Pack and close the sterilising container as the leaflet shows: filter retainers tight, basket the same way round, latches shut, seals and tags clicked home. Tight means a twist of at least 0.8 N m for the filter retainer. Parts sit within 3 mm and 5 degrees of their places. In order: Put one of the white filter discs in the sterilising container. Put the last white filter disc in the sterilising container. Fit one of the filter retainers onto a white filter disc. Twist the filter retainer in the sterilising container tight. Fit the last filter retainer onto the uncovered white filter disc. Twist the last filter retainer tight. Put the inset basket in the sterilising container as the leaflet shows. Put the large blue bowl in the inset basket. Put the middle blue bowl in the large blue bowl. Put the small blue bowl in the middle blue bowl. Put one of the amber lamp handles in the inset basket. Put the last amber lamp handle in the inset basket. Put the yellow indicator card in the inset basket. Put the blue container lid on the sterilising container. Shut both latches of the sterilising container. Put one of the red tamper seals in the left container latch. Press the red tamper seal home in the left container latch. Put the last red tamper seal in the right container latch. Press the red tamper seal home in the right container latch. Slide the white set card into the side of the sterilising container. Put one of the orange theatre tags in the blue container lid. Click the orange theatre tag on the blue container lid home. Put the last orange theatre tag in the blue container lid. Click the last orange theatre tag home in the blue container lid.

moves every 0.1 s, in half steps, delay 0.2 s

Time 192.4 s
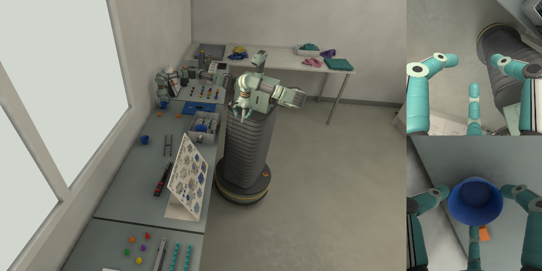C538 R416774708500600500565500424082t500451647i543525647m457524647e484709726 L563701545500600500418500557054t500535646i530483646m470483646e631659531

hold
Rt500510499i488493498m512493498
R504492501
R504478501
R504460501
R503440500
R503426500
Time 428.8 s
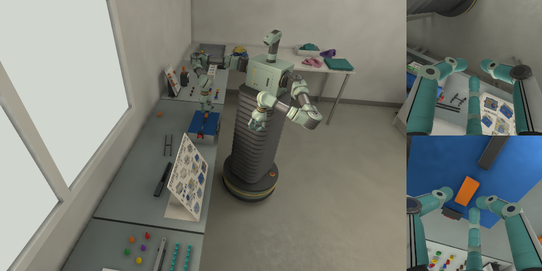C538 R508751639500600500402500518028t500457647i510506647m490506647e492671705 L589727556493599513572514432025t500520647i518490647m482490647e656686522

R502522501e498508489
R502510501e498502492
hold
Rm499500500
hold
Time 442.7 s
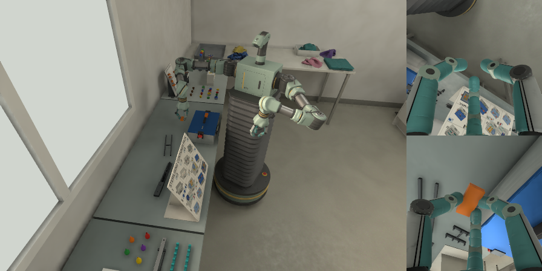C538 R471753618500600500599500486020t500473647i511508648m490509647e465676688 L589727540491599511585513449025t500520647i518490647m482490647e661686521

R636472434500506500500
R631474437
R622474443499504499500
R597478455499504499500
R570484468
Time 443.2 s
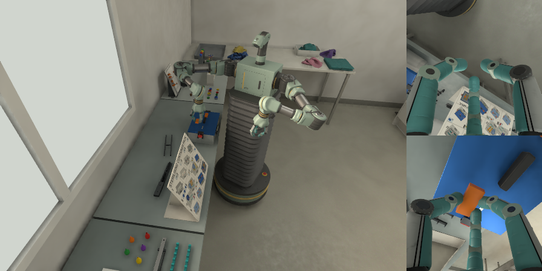C538 R500747603499600500598501483020t500473647i511508648m490509647e463675664 L589727540491599511585513449025t500520647i518490647m482490647e661686521

R538492484
R517496494
hold
hold
hold
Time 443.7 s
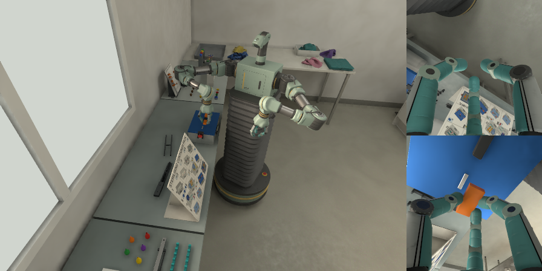C538 R512745597500600499598500481020t500473647i511508648m490509647e466676649 L589727540491599511585514449025t500520647i518490647m482490647e661686521

hold
hold
R500498503
R499498504
hold
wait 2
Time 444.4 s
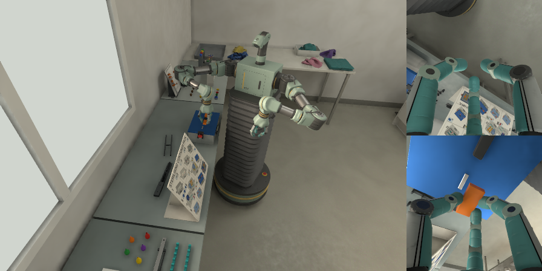C538 R511745597500600499598500481020t500473647i511508648m490509647e465676650 L589727540491599511585514449025t500520647i518490647m482490647e661686521

R493518504503502497500e500502500
R485536507504504496500e500512506
R479546507504504496500e497524514
R480540506503504497500
R486532506
R493526504501502499500
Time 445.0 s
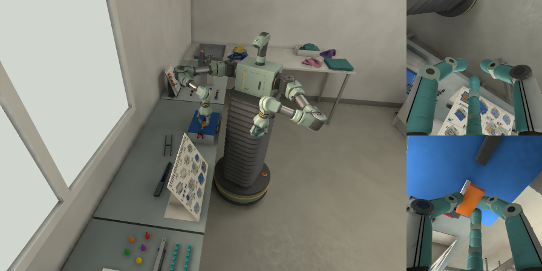C538 R509750598502600501598498480020t500473647i511508648m490509647e465677651 L589728540491599511585514449025t500520647i518490647m482490647e661686520

R500518503
R501514501
hold
hold
hold
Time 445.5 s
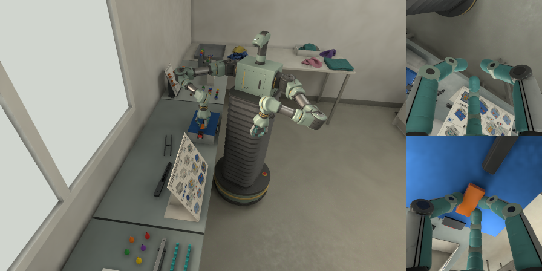C538 R507756598503600502598497478020t500473647i511508648m490509647e465681652 L589727540491599511585514449025t500520647i518490647m482490647e661685521

R500502503
R497502503
R496500501
R499500499
R501500499
R504498499
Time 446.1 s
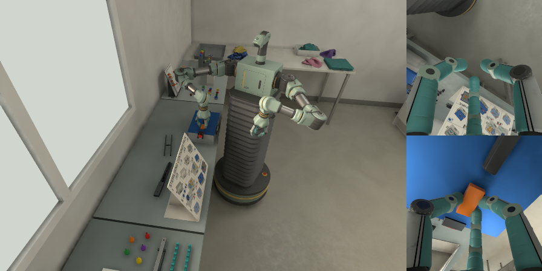C538 R507757598503600502598498478020t500474647i511508648m490509647e465681653 L589727540491599511585514449025t500520647i518490647m482490647e661685521

R507498498
R508498500
R509498503
hold
R507498507
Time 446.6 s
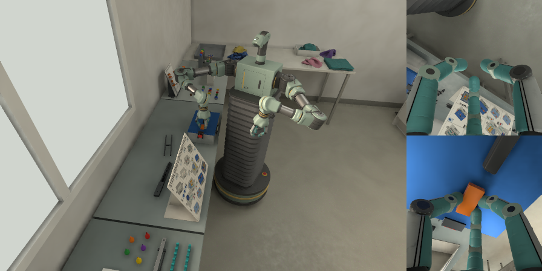C538 R507757598503600502597498478020t500473647i512507648m491509646e465682652 L589727540491599511585513449025t500520647i518490647m482490647e661685521

hold
R504498507
R502498507
R499498507
hold
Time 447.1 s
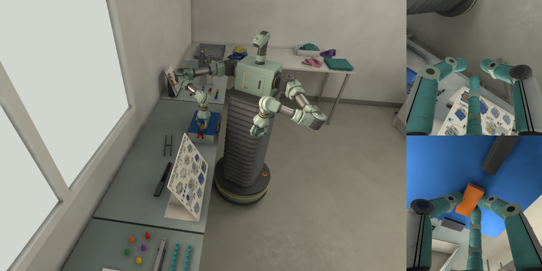C538 R507757598503600502598498478020t500473647i511507648m490508646e465682652 L589727540491599511585514449025t500520647i518490647m482490647e661685521

R497498503
R499498501
R500498500
R503498500
R504498501
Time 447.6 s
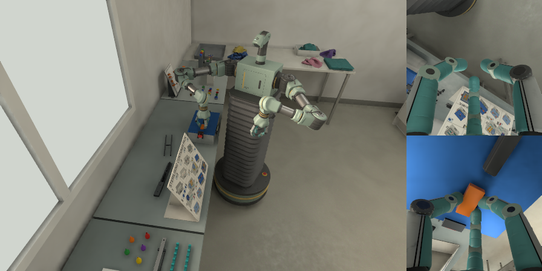C538 R507757598503600502598497478020t500473647i511508648m490509646e465682653 L589727540491599511585514449025t500520647i518490647m482490647e661685521

R504498501
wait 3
Rt500495499i499497498m500496500
Ri499496498m499493500
Rt500496498i499495498m500492500
Rt500495498i499494498m501492500
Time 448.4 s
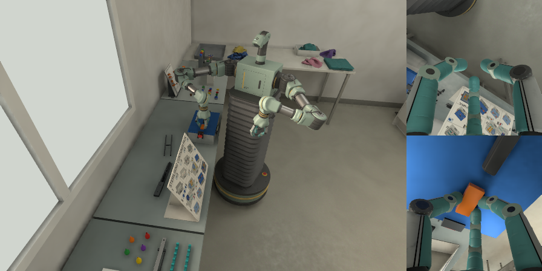C538 R507757598503600502598497478021t500471647i511507647m490508647e465682653 L589727540491599511585514449025t500520647i518490647m482490647e661685521

Rt500495498
Rt500492500i498497499m501497499
Ri498500499m499500499
hold
hold
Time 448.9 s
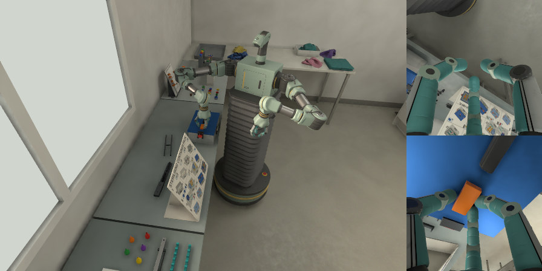C538 R508757598503600502598497478024t500461645i510503646m490503647e465682652 L589727540491599511585514449025t500520647i518490647m482490647e661685521

Rt500501501i501503501m500504499
Ri501504502m501505499
Ri501504502m501506499
R501498501t500501500i500501501m500501500
Rt500502500i500498500m500498501
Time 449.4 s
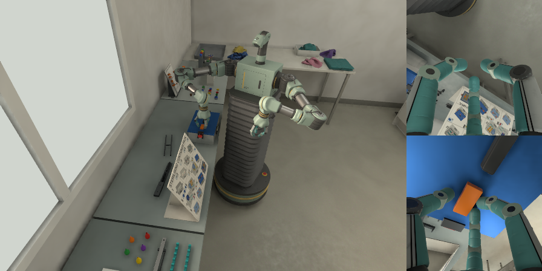C538 R507757598503600502598497478028t500460647i510507647m490508646e465682653 L589727540491599511585514449025t500520647i518490647m482490647e661685521

R504496501i500497499m499496501
R507494501
R507486501t500501500
R506478503500502503500
R503474503
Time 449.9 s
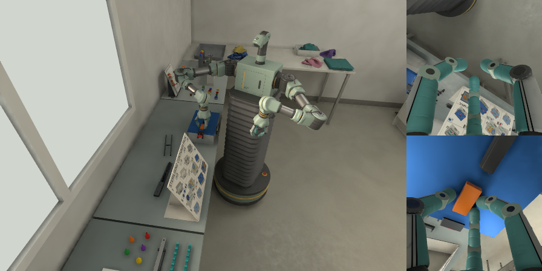C538 R508757598503600502598497478026t500462647i510506647m489506647e465682652 L589727540491599511585514449025t500520647i518490647m482490647e661685521

R501474501497500503500
R493482504
R485490507497500503500
R480498509
R480502509
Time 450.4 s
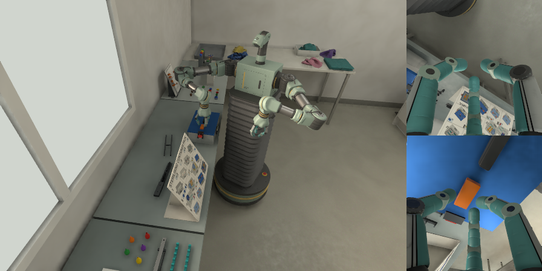C538 R507752599502600501598499478025t500462647i510506647m489506647e465679653 L589727540491599511585514449025t500520647i518490647m482490647e661685521

R486506506499500501500
R493512504
R499518501
R501522501
R501526501
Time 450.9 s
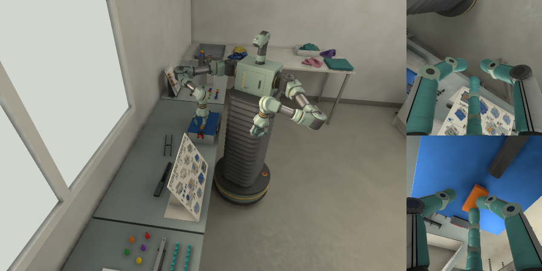C538 R504754600500600500597500478025t500462647i510506647m489506647e464679656 L589727540491599511585514449025t500520647i518490647m482490647e661685521

R500534503i500502501m500501501
R499538504i501504503m499503503
R497542506i502507505m498506505
Ri501509505m497508505
R496540510i502511505m496511506
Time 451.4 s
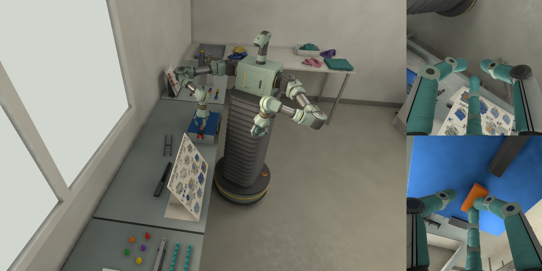C538 R505755599500600499598500478020t500462647i508503644m492503644e465681656 L590727540491599511585514449025t500520647i518490647m482490647e661685521

Ri502514505m494513506
hold
hold
R499522510
R499502510
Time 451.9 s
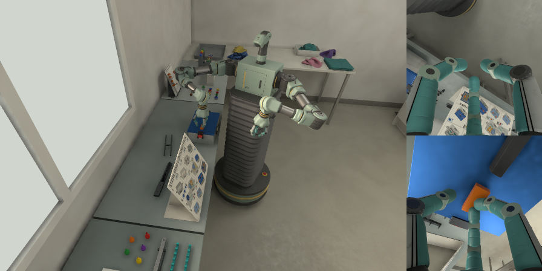C538 R504755599500600499597500478021t500462647i508504644m493504644e465681656 L589727540491599511585514449025t500520647i518490647m482490647e661685521

R500476508e499480499
R504452507i506499503m495499503e497464500
R506434506i508492501m495495501e499458499
R506430506i503492499m500493498
R504452504i499498499m502498498
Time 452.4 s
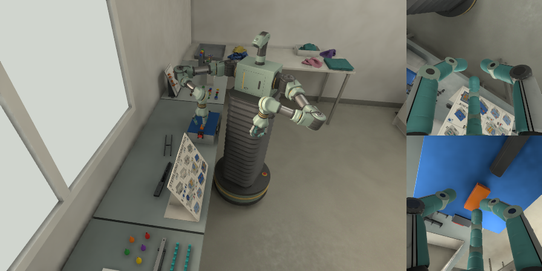C538 R503751599500600500597500478030t500462647i511510648m488510649e464678656 L588728540491599511585513449025t500520647i518490647m482490647e661686521

Ri497501499m503500499
hold
hold
R500498500
R501494501t500509500i512507500m488508500 Lt500504500i503498500m497499500
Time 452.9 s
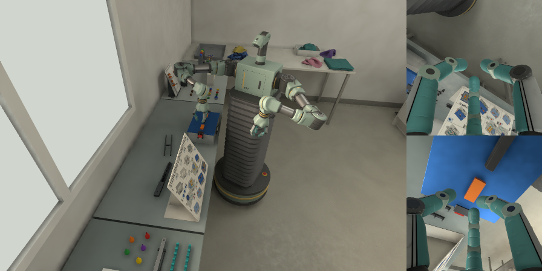C538 R504744600500600500597500478026t500462647i511506647m489506647e464673657 L589727540491599511585514449025t500520647i518490647m482490647e661686521

R496480507t500501500i521513500m479513500 Lt500513500i510494500m490494500
R487460513t500498500i521512500m479512500 Lt500518500i515491500m485491500
R475434523t500495500 Lm487493500
R468414530m494504499
R465406533
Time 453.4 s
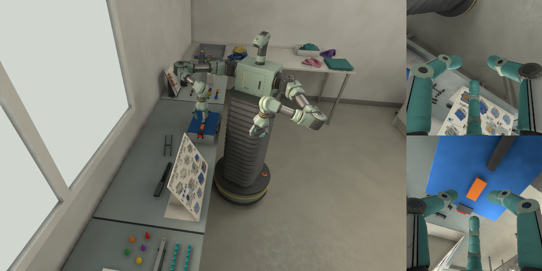C538 R502740601500600500597500478053t500463647i529517647m471517647e464672658 L589727540491599511585514449049t500534647i528484647m472484647e661686521

R469410532
R476428524
R483448517
R492470509
hold
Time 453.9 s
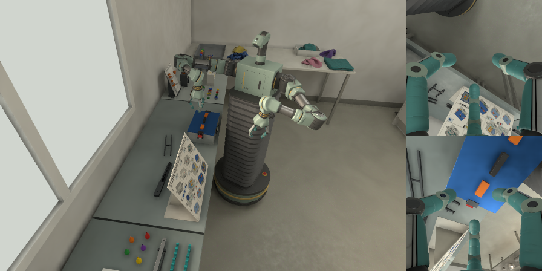C538 R495722607500600500597500478060t500462647i533519647m468519646e464663669 L589727540491599511585514449060t500538647i533481647m467481647e661686521

hold
hold
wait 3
L500496503
R501498501
hold
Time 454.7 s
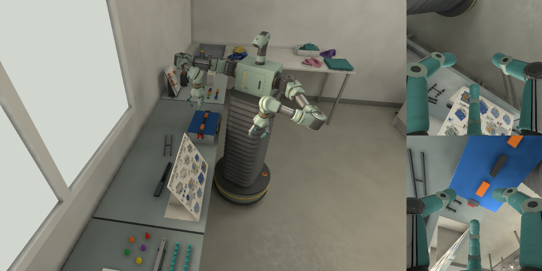C538 R494719607500600500597500478060t500462647i533519647m468519646e464661671 L589727540491599511585514449060t500538647i533481647m467481647e661686521

L501498501
hold
hold
hold
hold
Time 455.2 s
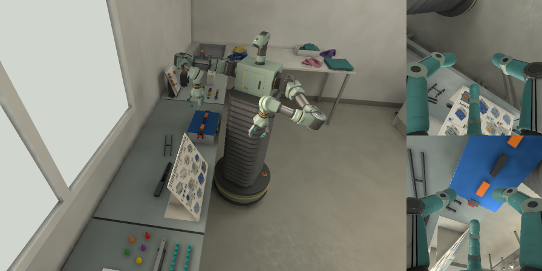C538 R494720607500600500597500478060t500462647i533519647m468519646e464661671 L588727540491599511585514449060t500538647i533481647m467481647e661685520

hold
hold
hold
hold
hold
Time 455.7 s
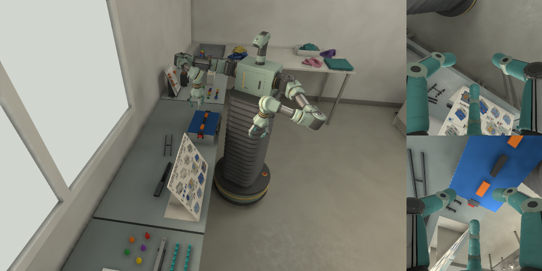C538 R494720607500600500597500478060t500462647i533519647m468519646e464661671 L588727540491599511585514449060t500538647i533481647m467481647e661686520

done
